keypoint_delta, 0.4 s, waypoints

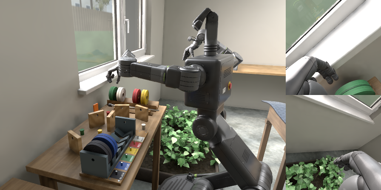R 374 230 1544, 0 100 0, -48 1 88, 96, tips 15 -12 123, 21 106 124, 4 106 125, -13 107 122, -28 104 102. L -206 361 1328, -9 100 -2, 95 8 -29, 36, tips 15 -21 124, 24 -72 126, 7 -73 126, -10 -40 66, -22 -39 60. Base. Camera 534, 0 33 94, 100 -1 0

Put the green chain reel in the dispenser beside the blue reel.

R500500499 L500540500496500501504500499t499500500i500500500r500500500l500500500 B500500500
